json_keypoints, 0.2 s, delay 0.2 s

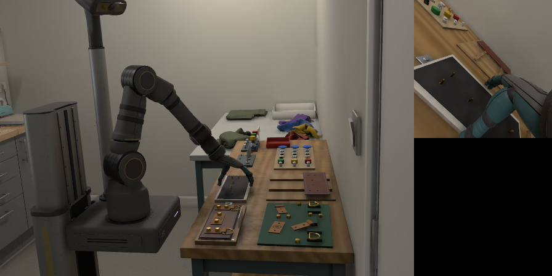R 356 269 21, 2 5 -100, 100 1 2, 81, tips 13 -17 100, 18 95 101, 3 95 102. Base. Camera 585 -1309 546, -19 96 -22, 98 19 -6
{"arm": {"points": [353.5, 263.6, 140.8, 305.9, 268.6, 19.8, 406.5, 269.7, 22.1], "thumb": [12.6, -16.9, 99.8], "index": [17.7, 95.2, 100.8], "middle": [3.4, 95.3, 102.0]}, "base": [0.0, 0.0, 0.000]}

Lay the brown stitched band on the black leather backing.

{"arm": {"points": [363.0, 264.3, 162.4, 315.4, 269.3, 41.4, 415.9, 270.4, 43.7], "thumb": [12.6, -13.7, 101.2], "index": [17.7, 92.6, 102.0], "middle": [3.4, 93.0, 103.0]}, "base": [-0.1, 0.0, 0.000]}
